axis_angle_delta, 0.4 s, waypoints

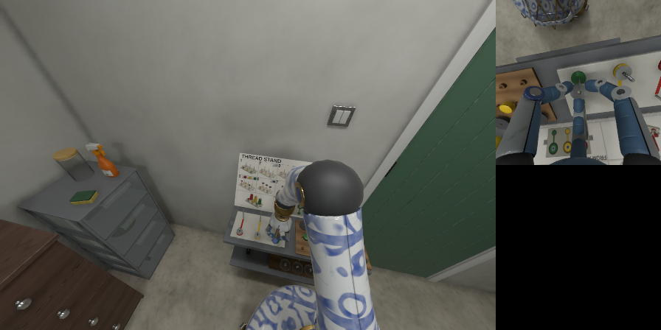R 409 159 68, 0 0 -100, 58 82 0, 22, tips 0 -18 146, 18 10 146, -16 10 145. Base. Camera 21 177 784, 73 23 -65, 30 -95 0

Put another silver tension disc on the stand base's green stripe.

position: 0.0 -0.2 -0.4; gripper: 0.7; thumb: 0.0 1.5 -0.7; index: -2.1 -1.2 -1.3; middle: 1.9 -0.9 -1.1
base: 0.0 0.0 0.0
